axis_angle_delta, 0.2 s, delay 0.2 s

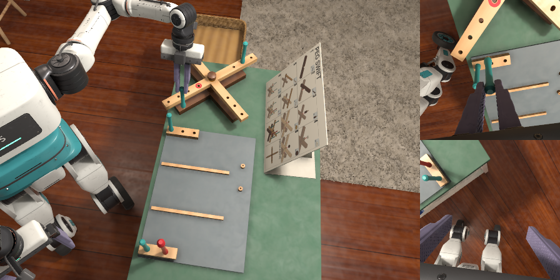R 436 -61 328, 0 0 -100, 0 -100 0, 128. L 171 537 225, 19 -22 -95, 77 64 0, 17. Base. Camera 766 149 1172, -35 31 -88, 63 78 2

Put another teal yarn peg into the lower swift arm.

right position: 0.0 0.0 0.0; rotation: -0.19 -0.54 -0.82 0.1
left position: -7.3 6.8 1.6; rotation: 0.02 0.04 -1.00 3.8; gripper: 0.0
